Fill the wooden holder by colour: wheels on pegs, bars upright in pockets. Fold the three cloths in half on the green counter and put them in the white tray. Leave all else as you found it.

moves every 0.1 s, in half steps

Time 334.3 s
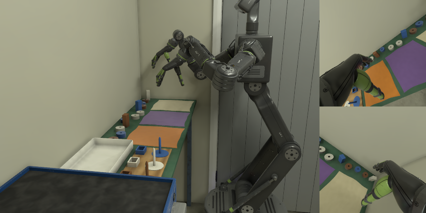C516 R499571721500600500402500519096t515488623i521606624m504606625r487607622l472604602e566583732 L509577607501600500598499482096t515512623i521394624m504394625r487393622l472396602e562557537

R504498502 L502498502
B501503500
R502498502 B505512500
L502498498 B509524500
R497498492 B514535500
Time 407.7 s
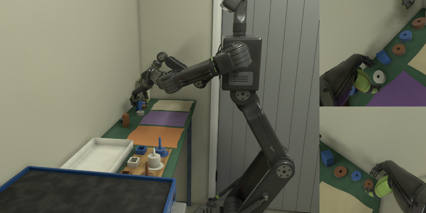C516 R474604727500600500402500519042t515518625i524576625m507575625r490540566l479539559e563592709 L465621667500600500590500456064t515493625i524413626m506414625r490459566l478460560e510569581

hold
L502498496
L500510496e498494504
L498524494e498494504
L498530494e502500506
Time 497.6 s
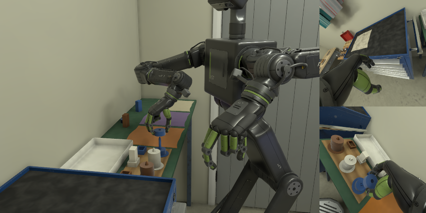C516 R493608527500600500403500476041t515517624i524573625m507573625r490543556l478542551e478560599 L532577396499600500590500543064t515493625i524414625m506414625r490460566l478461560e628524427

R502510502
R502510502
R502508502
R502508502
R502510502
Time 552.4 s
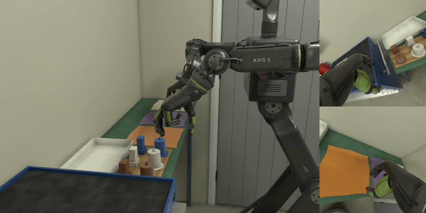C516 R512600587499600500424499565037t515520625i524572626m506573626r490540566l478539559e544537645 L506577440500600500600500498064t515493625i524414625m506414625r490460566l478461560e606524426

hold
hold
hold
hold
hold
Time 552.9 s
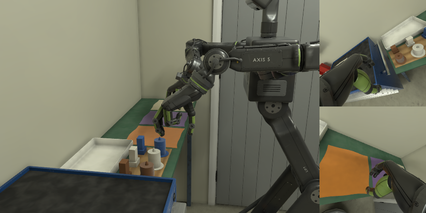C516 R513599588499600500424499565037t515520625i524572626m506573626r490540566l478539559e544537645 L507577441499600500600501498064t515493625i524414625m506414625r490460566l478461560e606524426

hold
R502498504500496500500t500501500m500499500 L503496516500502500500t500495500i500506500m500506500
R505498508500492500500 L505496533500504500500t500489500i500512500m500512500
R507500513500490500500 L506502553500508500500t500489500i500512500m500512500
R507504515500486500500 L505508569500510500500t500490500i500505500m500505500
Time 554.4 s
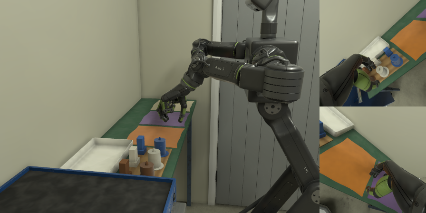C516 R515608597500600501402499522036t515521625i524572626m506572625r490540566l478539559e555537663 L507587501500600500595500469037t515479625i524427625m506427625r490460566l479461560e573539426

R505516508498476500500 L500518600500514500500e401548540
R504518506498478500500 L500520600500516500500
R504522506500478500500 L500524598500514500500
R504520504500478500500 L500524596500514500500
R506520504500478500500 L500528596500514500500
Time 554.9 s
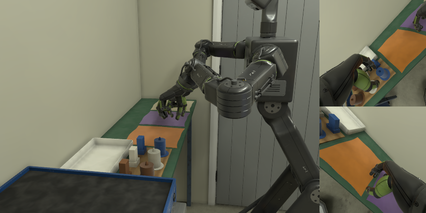C516 R516614599500600500400500501036t515521625i524572626m506572625r490540566l478539559e560539668 L506594527500600500590500456037t515479625i524427625m506427625r490460566l479461560e547553440

R504520502498478500500 L499532594500514500500
R502520502498480500500 L499542590502514500500
R502520502500484500500 L502554582502514500500
R504520500 L503570564500510500500
R504520500 L503582542500506502500e493544536
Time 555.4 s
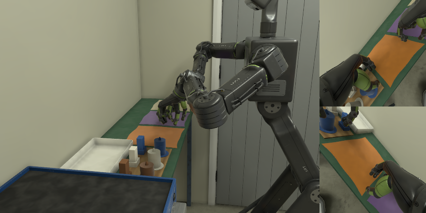C516 R516620599500600500401500488036t515521625i524572626m506572625r490540566l478539559e563542670 L506609549501600499584499446037t515479625i524427625m506427625r490460566l479461560e534566458

R502518500 L502580522e507536517
R502514498 L501572510e511532509
R502510498 L500556504
R502506500 L500540500
R502502500 L502518500
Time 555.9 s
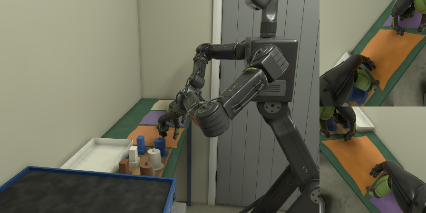C516 R516623599500600500401500488036t515521625i524572626m506572625r490540566l478539559e562544670 L505625551500600500584500446037t515479625i524427625m506427625r490460566l479461560e536574461

hold
hold
L502498498
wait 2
R502498498 L502500500
R500500496 L502502498
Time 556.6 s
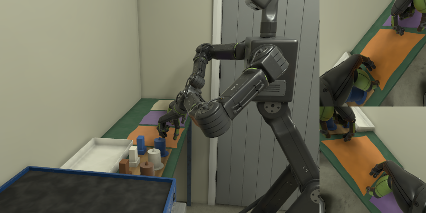C516 R516623599500600500401500488036t515521625i524572626m506572625r490540566l478539559e562544669 L505625551500600500584500446037t515479625i524427625m506427625r490460566l479461560e537575460

L502502498
hold
hold
R504508500 L502508500
R504520500 L502518500
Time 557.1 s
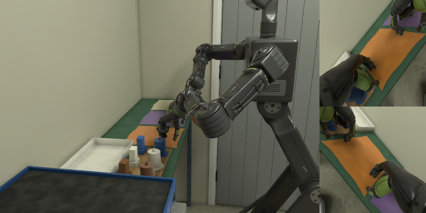C516 R516624599500600500401500488036t515521625i524572626m506572625r490540566l478539559e562545669 L506626550500600500584500446037t515479625i524427625m506427625r490460566l479461560e537575460

R502524500e496512496 L502524500
R502522500e496510496 L500522500
R502514498e498508498 L502512500
R502504500e500504500
Re500498500
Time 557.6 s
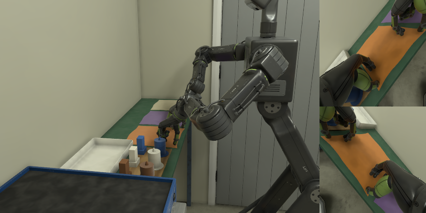C516 R516629599500600500401500488036t515521625i524572626m506572625r490540566l478539559e561548668 L506631550500600500584500446037t515479625i524427625m506427625r490460566l479461560e538577461

hold
hold
R502500498 L500502498
R502502500 L500504498
R502504500 L502504500
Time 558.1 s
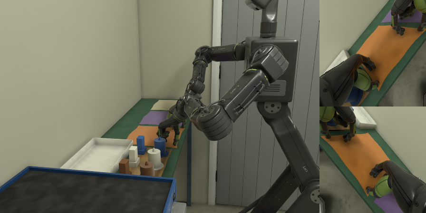C516 R516629599500600500401500488036t515521625i524572626m506572625r490540566l478539559e561548668 L505632550500600500584500446037t515479625i524427625m506427625r490460566l479461560e538577461

R502504500 L502504500
R502504500 L502504500
R502504500 L502504500
R502504498 L502504500
R502504498
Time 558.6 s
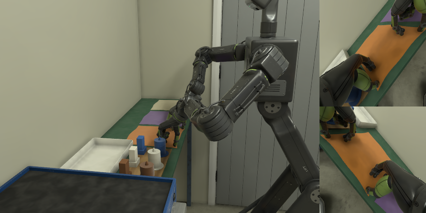C516 R516631599500600500401500488036t515521625i524572626m506572625r490540566l478539559e561549668 L505633550500600500584500446037t514479625i524427625m506427625r490460566l479461560e539578461

hold
Lt501499500
hold
L502504498
Ri500500499m500501500
R502502500
hold
R502502500
R502504500
L502506500
hold
Rm501501500 Lt502498499
hold
Rt499500500i500500501
L502504498t502499500
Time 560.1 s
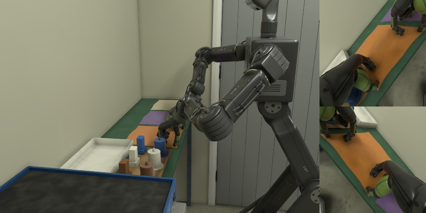C516 R516631599500600500401500488036t515521624i523572625m507572625r490540566l478539559e561549668 L506633551500600500584500445037t514480624i524427625m506427625r490460566l479461560e539578461

Rt500505500i500496501m500496501 Lt501493500i500503500m500503500r500500499l500500499
Ri500495500 Lt502482497i499509499m500508498r500500497l500500498
Rt500506500i500494500m499495500 Lt503470491i498515496m500514495l500500497
Rt500506500i500493500m499494500 L500506500500498500500t504465487i498517495m500515494r500500497
Rt500506500i500493500m499494500 Lt503476490i498515495m500512496r500500497l501499497
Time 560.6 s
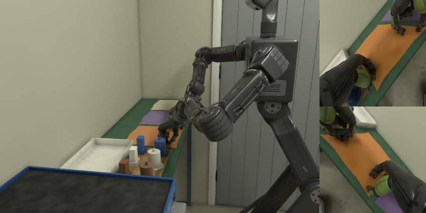C516 R516631599500600500401500488027t515525625i524568626m506567626r490540566l478539559e561549668 L505634551500600500584500446000t517450615i522441622m506442620r490460563l479461557e539578461

Rt500507499i500497499m500494499 Lt501489496i499510497m500508498r500500497
R502498500500500500500t500506500m500494500 L502498500t498519510i501495504m500495506r500500504l500500503
Rt500505500m500494500 Lt498517509i501496503m500496505
Rt500505500m500495500 Lt498513507i501497502m500498504
Rt500506499m500494499 Lt499500502i501500502m500502502
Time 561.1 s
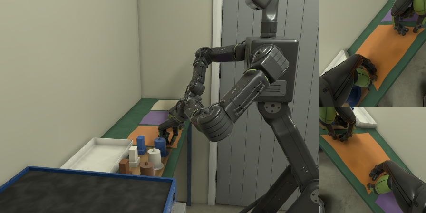C516 R516631599500600500401500488014t515533625i524566625m506559625r490540566l478539559e561549668 L505633551500600500584500446005t516462623i523441624m506442624r490460566l479461559e539578461

Rt500506499m500494499 L502502500i501501501m500503501
Rt500505500m500495500 Lt499497501i501502501m500504501
Rt500504500m500496500 Lt499496500i500505500m500505500
Rt500503500m500496500 Lt500494500i500505500m500505500
Rt500505500m500495500 Lt500493500i500506500m500501500
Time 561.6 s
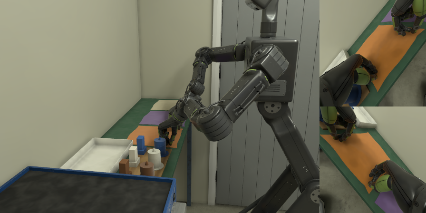C516 R516631599500600500401500488004t515540624i524566625m506551625r490540566l478539559e561549668 L505633551499600500584501446000t515458625i524446626m506446626r490460566l479461559e538578461

Rm500496500 Lt500494500i500505500
Rt500505500m500496500 Li500506499
R502492500t500487499i500502500m500517500 L504500498t500511498i500490499m500490499
R502484500500502500500t500471498i500514500m501528500 L504490498500498498500t500531497i500476499m500478498
R502478502500508500500t500461498i500526500m500535500 L502482500500494500500t502541495i500465500m500461497
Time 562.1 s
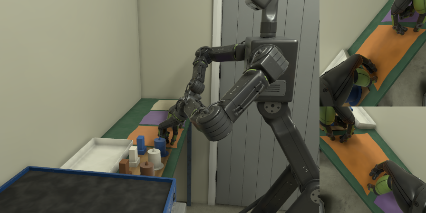C516 R516629599500600500401500489032t515524625i524573625m507569626r490540566l478539559e561549668 L505632551500600500585500447025t515473624i524434626m506431625r490460566l479461559e538578461

R502476504500514500500t500468499i500525500m500531499 L498476502500488500500t501539498i500472501m500467500
R500478506500516500500 L498478504500484500500t500521500i499479499m500481500
R497482510500518500500 L496480504500484500500t499507502i499489499m500495501
R497484512500518500500m500503500 L496482506500484500500t499501501
R497486512500518500500 L493482508500484500500
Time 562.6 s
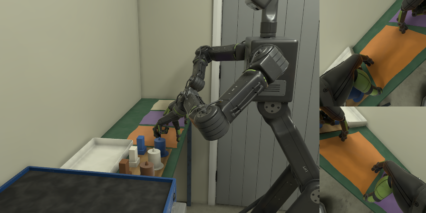C516 R515624601500600500400500505079t515499624i524594625m507594625r490540566l478539559e561547668 L504627552500600500592500460080t515500624i524406625m506405625r490460566l479461559e537578464

R497490510500514500500 L495486508500488500500
L498494504500494500500
hold
R502498500
hold
B504500500
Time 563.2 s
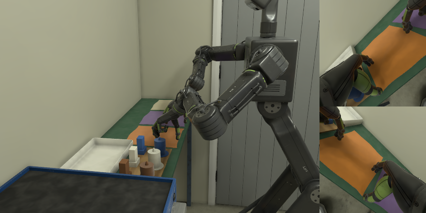C516 R514623602500600500400500509079t515499624i524594625m507594625r490540566l478539559e561547668 L503626553500600500593500464080t515501624i524406625m506405625r490460566l479461559e536579466

B514500501
B526501502
B536501503
B539501502
B534500502
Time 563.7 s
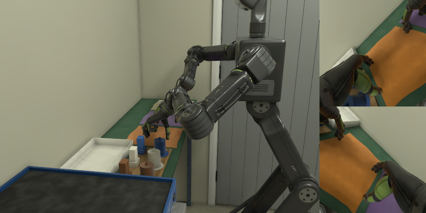C516 R500624604500600500400500508079t515499624i524594625m507594625r490540566l478539559e547547670 L489626554501600500593500464080t515501624i524406625m506405625r490460566l479461559e523579468

B523500502
B509500501
hold
hold
hold
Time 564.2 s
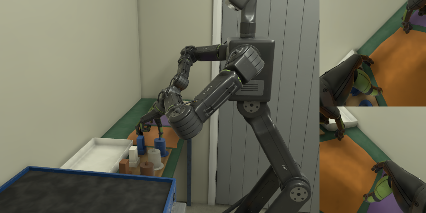C516 R495623605499600500400499508079t515499624i524594625m507594625r490540566l478539559e541547672 L485625555500600500593500464080t515501624i524406625m506405625r490460566l479461559e517579469

hold
hold
hold
hold
hold
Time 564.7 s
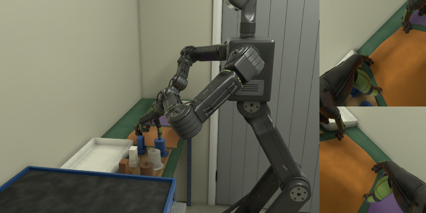C516 R494624605500600500400500508079t515499624i524594625m507594625r490540566l478539559e541547671 L483626555501600500593499464080t515501624i524406625m506405625r490460566l479461559e517579469

hold
R502504500 L502504500
R500512500 L500510500
R500516500 L500514500
R502518498 L502516500
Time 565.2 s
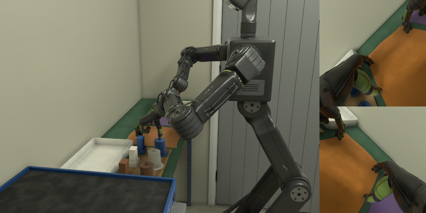C516 R494626605500600500400500508079t515499624i524594625m507594625r490540566l478539559e541549671 L483628555501600500593499464080t515501624i524406625m506405625r490460566l479461559e517580469

R502518498 L502516500
R502516500 L502514500
R502510500 L502508500
hold
hold
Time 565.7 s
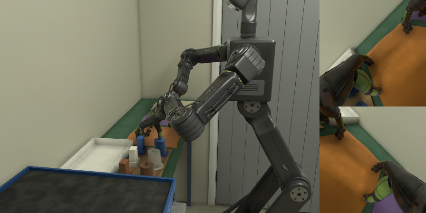C516 R494629605500600500400500508079t515499624i524594625m507594625r490540566l478539559e541551670 L484631555500600500593500464080t515501624i524406625m506405625r490460566l479461559e518581470

hold
R502500500 L502500498
R502502500 L502502498
R502504500 L502506500
R502506498 L502506500
R502506498 L502506500
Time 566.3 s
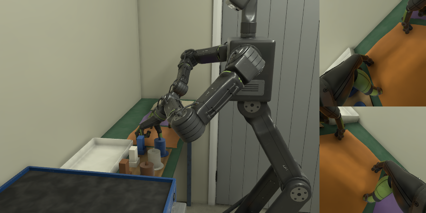C516 R494631605500600500400500508079t515499624i524594625m507594625r490540566l478539559e541552670 L484633555500600500593500464080t515501624i524406625m506406625r490460566l479461559e519582470

R502506500 L500506500
R502506500 L502506500
R502506500 L502506498
R502506500
Rt500500501m500501501 L502508498t500499501m501499501
R504506500
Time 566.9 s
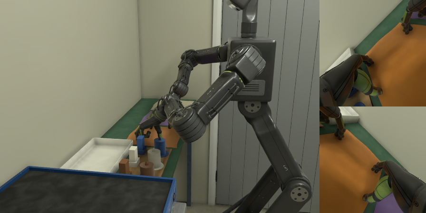C516 R494631605499600500400499508079t515499624i524594625m507593625r490540566l478539559e541553670 L483633555500600500593500464080t515501624i524406625m506407625r490460566l479461559e519582470

Rm499502501
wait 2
Rt500505500i500494500m500495501 Lt500495500i500506500m500506501
Rt500510500i500488500m500488500 Lt500489500i500512500m500512500
Ri500488500 Li500512500
Rt500511500i500488500m501500500 Lt500488500i500512500m501500500
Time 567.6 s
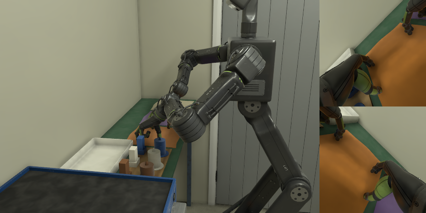C516 R494631605499600500400499508067t515503625i524582625m506590625r490540566l478539559e541553670 L483633555500600500593501464069t515497624i524417625m506410625r490460566l479461559e519582470

Rt500505500i500498500m500497500 Lt500494500i500502500m500503500
Rt501520499i499492499m500490499r500500498l501500498 Lt501479499i499508499m500511499r500499498l500500498
Rt502533496i499486498m500481498r500500497 Lt502466496i499514498m500519498r500500497
Rt503538493i499483497m500479497l501500497 Lt503461494i499517498m500522497l501500497
Rt503538491i499485497m499481496r500500497 Lt504462491i499515497m499519496r500500497
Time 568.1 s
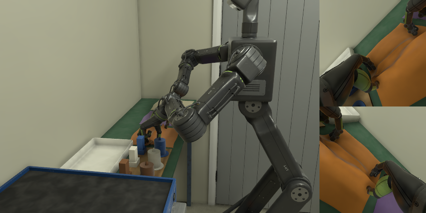C516 R495632605500600500400500508021t516532622i523566623m506572623r490540563l479539557e541553670 L485633555501600500593499464026t515472623i523434624m506428623r490460563l479461557e519582470

Rt503528491i499486497m499485497r500500497l501500498 L494508500t504467490i499514497m499515497r500500497l501499497
Rt498481505i501511503m500504503r500500502l500500502 Lt501489497m500510499
Rt498473508i502517504r500500504 Lt499505503i500505500m500503501r500500497l500500498
Rt498471507i502521504m501510504 Lt498509504i501503501m500499502l500500498
Ri502519502m501508502l500500502 Lt498511504i501503501m500498502r500499497l500500498
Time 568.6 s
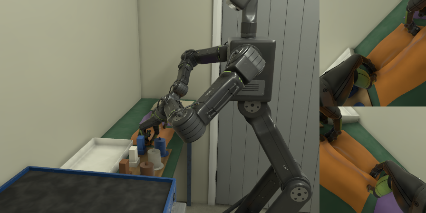C516 R494631605499600500400499508032t516525624i523573625m506572625r490540566l479539559e541553670 L483633555500600500593500464007t516461620i523440624m506437622r490460559l479460553e519582470

Rt499485501i501514501m501506501 Lt499508503m500499502l500499498
R500500500500500500500t499487500i501510500m500505501 L500500500500500500500t499505502i500502501
Rt499487500 Lt500502501r499498500l500499500
Ri501503500 Li500502501m500501501
Ri500499501m500502501 L504500498t500500501i500501500l500500501
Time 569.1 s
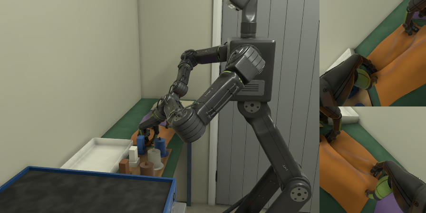C516 R494631605499600500400499508053t514512624i525584626m506576625r490540566l479539560e541553670 L483633555499600501593501464012t516467623i523443625m506437624r490458558l478459552e519582470

Rt500499501i499492500 Lt500499500r500500501
Rt500502501i499491500m500501501 Li500502500m500501500
R504500500t500504501i499490499 Lt500501501i500501500l501500501
Rt500505500 Lr500501501l501500502
Rt501506500i500498499 Lr500501502
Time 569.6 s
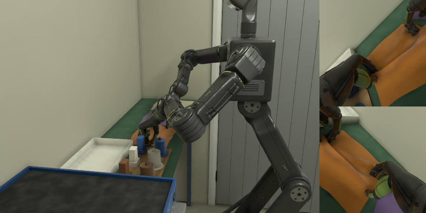C516 R494631605499600500400499508046t514513625i524573625m506576626r490540566l479539560e541553670 L483633555499600501593501464010t516466624i523443625m506438625r490458559l479459554e519582470

R502500500t501506500i500501500m500499500 Li500502500r500501503l500501502
R502498500t501506499 L504498500t500491497i499506498m500505498
Rt500506499 L504500500t502480492i498512495m500511496r500499500
R502500500t500505499 L502502500t503470486i497517493m500515493r500499498l500499498
R502502500t500501500m500499499 Lr500500497l501499498
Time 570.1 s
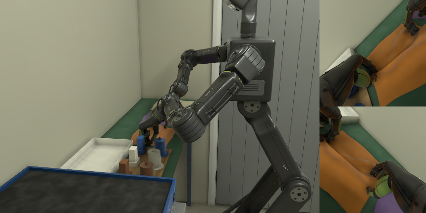C516 R494631605499600500400499508039t515521624i524574625m507576626r490540566l479539560e541553670 L483633555500600501593501464000t516460622i524447624m506447622r490458560l478460554e519582470

Rt500499500 L502502500r500499497l501499498
R504502500m500498499 Lt503474487i495515493m499509496r500499497l500499498
Lt503473487i495516494m498510496
R502504500t500498500 L502504500i495516493r500499498l500499498
Rt500497501 Lt503472486i494516493m499511495
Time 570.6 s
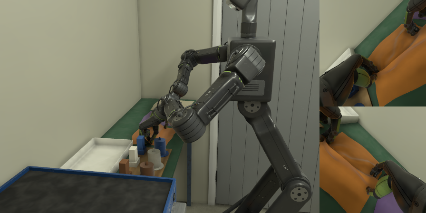C516 R494631605499600500400499508038t515521624i524574625m507574625r490540566l479539560e541553670 L483633555499600501593501464000t516460622i528449625m505448622r490457557l478458552e519582470

Rm500500501 Lt503472486
Lt503471486m500511495
R504502500t500497500
Li491515493
Rt500496500m500501500 Lt503471485
Lt503470485i491516493m497512493
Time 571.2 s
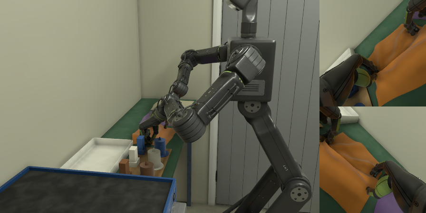C516 R494631605499600500400499508039t515520624i524575625m506574625r490540566l479539560e541553670 L483633555499600501593501464000t517459623i528449625m508447623r490457556l478458551e519582470

R504504500 L502502500
Rt500496501
L500504496i494518492m503510495
hold
Rt500495501 Li495519491
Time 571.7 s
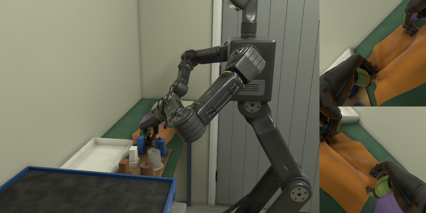C516 R494631605499600500400499508038t515521624i524575625m507574625r490540566l479539560e541553670 L484633556500600501593501464000t513459623i523448626m502450622r490457556l478458551e519582470

Rm499501500 L498504494
Rt499494500 Li496520491
hold
R504502500
Lm503510494
R504504498 Lt506469484
hold
Rm501500501
hold
R504502500i500499500
Rt499496501
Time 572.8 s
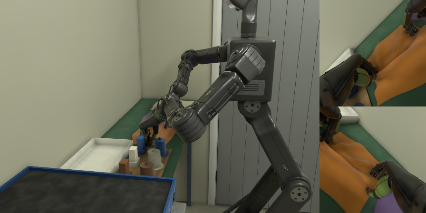C516 R494631605499600500400499508041t515519624i524575625m506574625r490540566l479539560e541553670 L483633556500600501593501464000t514459623i523448626m502450623r490457556l478458551e519582470

hold
R504504498
Rt499498500
Ri500501500
R502502498
hold
hold
R504504498t499499500m500500499
Rt499500500
hold
R502502500
R502502500
Ri500499500m500500501
Rt500500501
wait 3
Rt501500500
Rt501500499
R502502500
hold
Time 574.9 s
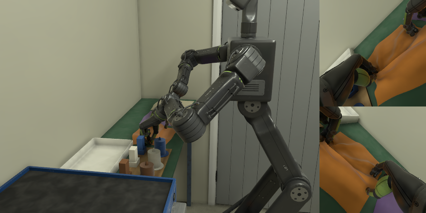C516 R494631605499600500400499508040t515518624i524574625m507574625r490540566l479539560e541553670 L483633556500600501593501464000t514459623i523448626m502450623r490457556l478458551e519582470

hold
Rt501501500m500501500
R502502498
hold
Rt501502500m499500500
hold
hold
hold
hold
hold
Ri500501500
hold
Rt501502500
Rm501500500
Ri501500500
Rt502503500
hold
hold
hold
hold
hold
hold
Ri499500500m499499501
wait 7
Rt500501501
Rm500501500
R502504500
R502504500m501501499
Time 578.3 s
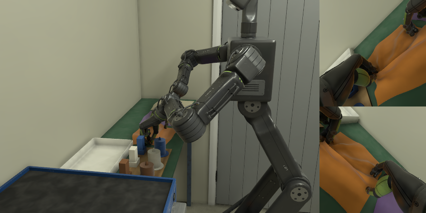C516 R494631605499600500400499508039t515521625i523575625m506574626r490540566l479539560e541553670 L483633556500600501593501464000t514459623i523448626m502450623r490457556l478458551e519582470

hold
Rt500499500
Rt500499499
Rm500499500
Rt500499499
hold
Rt500499500
Ri501500500m499500501
Rt499499500
hold
hold
Rt500499501
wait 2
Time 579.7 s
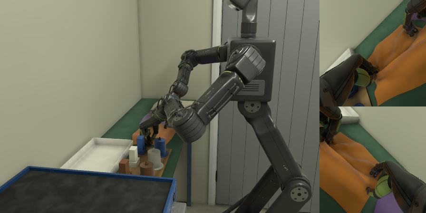C516 R494631605499600500400499508039t515520625i524574625m506574625r490540566l479539560e541553670 L483633556500600501593501464000t514459623i523448626m502450623r490457556l478458551e519582470

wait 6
Rt500498500
hold
Rm501500500
hold
hold
Rt499498500
hold
hold
Rm499501500
hold
hold
hold
hold
R502498500
Rt499497501
hold
hold
L500498494
hold
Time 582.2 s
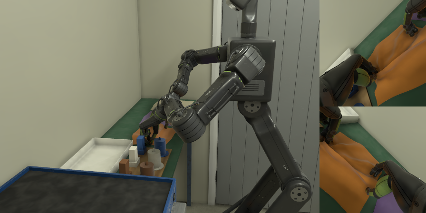C516 R494631605499600500400499508041t515519625i524574625m506575625r490540566l479539560e541553670 L483632556500600501593500464000t514459623i523448626m502450623r490457556l478458551e519582470

Rt499499500
L500500498
Rt499494499i499505500m500505500
Rt500493499
Rt500492499
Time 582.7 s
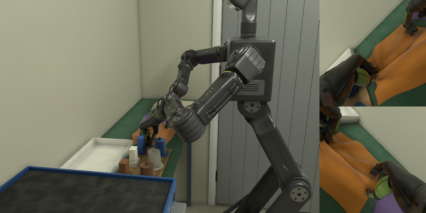C516 R494631605499600500400499508049t514514624i523578625m506578625r490540566l479539560e541553670 L483632556500600501593500464000t514459623i523448626m502450623r490457556l478458551e519582470

hold
Rt500497500
Rm501501500
Rt500502500
hold
Ri500499500
Rt501507500i500497500m500497500r500500499l500500499
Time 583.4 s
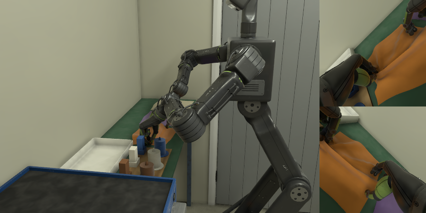C516 R494631605499600500400499508052t515512624i523579625m507579625r490540566l479539560e541553670 L483632556500600501593500464000t514459623i523448626m502450623r490457556l478458551e519582470

Rt501510500i500495500m499495500r500500497l500500497
R500492498t501508500l501500497
R500490498t500504500r500500497
Rt499495500i500505500m500504500r500500502l500500502
R502496500r500500502l500500502
